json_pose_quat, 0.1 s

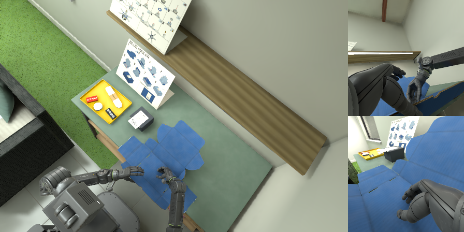R 466 -68 28, -42 52 -74, 86 49 -15, 24, tips 13 21 105, 18 58 106, 3 57 105, -10 57 102, -21 60 92. L 357 -5 77, 49 -76 -42, -54 10 -83, 81, tips 13 11 103, 18 -89 104, 3 -90 105, -11 -90 102, -24 -88 86. Base. Camera 186 -206 1505, 39 20 -90, 67 -73 12
{"right": {"position": [0.466, -0.068, 0.028], "rotation": [0.339, -0.493, -0.793, -0.115], "gripper": 0.024, "thumb": [0.013, 0.021, 0.105], "index": [0.018, 0.058, 0.106], "middle": [0.003, 0.057, 0.105], "ring": [-0.010, 0.057, 0.102], "little": [-0.021, 0.060, 0.092]}, "left": {"position": [0.357, -0.005, 0.077], "rotation": [0.044, -0.399, 0.741, -0.538], "gripper": 0.081, "thumb": [0.013, 0.011, 0.103], "index": [0.018, -0.089, 0.104], "middle": [0.003, -0.090, 0.105], "ring": [-0.011, -0.090, 0.102], "little": [-0.024, -0.088, 0.086]}, "base": [0.000, 0.000, 0.000]}

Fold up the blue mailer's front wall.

{"right": {"position": [0.464, -0.068, 0.019], "rotation": [0.350, -0.494, -0.788, -0.109], "index": [0.017, 0.057, 0.106], "ring": [-0.014, 0.064, 0.105], "little": [-0.027, 0.065, 0.092]}, "left": {"position": [0.388, -0.009, 0.095], "rotation": [-0.029, -0.451, 0.744, -0.492], "thumb": [0.010, 0.005, 0.104], "middle": [0.003, -0.089, 0.105]}, "base": [0.000, 0.000, 0.001]}
